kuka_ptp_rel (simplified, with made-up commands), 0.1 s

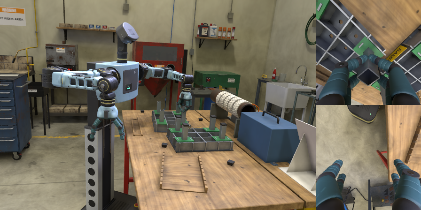R joints 79 118 -77 120 96 -91 -22, 274 -508 213, 0 0 -100, 91 41 0, 112, tips 19 -64 131, 19 64 131, -19 64 131, -19 -64 131. L joints 68 73 -71 120 -95 91 27, 400 284 152, -2 -2 -100, 94 -34 -1, 0, tips 20 7 129, 19 -8 130, -19 -9 130, -19 10 130. Torso joints 773. Base. Camera 820 -1365 619, -34 91 -25, 93 37 6

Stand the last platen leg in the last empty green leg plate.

L: PTP_REL {A1 -0.81, A2 -0.14, A3 -0.42, A4 -0.25, A5 -0.82, A6 -0.91, A7 -0.08}
